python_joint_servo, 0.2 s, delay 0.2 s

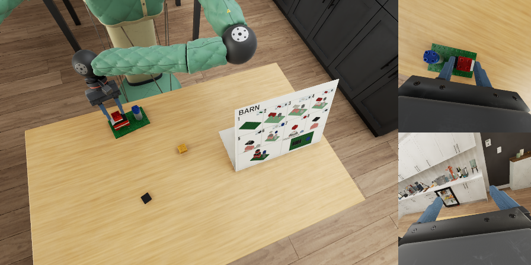R joints 56 56 -9 131 46 -76 -136, 689 -381 677, 99 15 -7, 14 -98 -14, 110. L joints 83 4 -102 116 -128 97 121, 551 -215 105, 48 6 -87, 12 -99 0, 44. Torso joints 678. Camera 1038 -111 857, -35 21 -91, 39 92 6
right.servo_j([0.975, 0.986, -0.159, 2.287, 0.809, -1.330, -2.370])
right.gripper.move(0.110)
left.servo_j([1.443, 0.069, -1.787, 2.024, -2.232, 1.694, 2.115])
left.gripper.move(0.044)
torso.move(0.678)

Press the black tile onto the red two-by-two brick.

right.servo_j([0.978, 0.985, -0.160, 2.285, 0.810, -1.331, -2.371])
left.servo_j([1.487, 0.093, -1.763, 1.940, -2.204, 1.651, 2.037])
left.gripper.move(0.050)
torso.move(0.677)
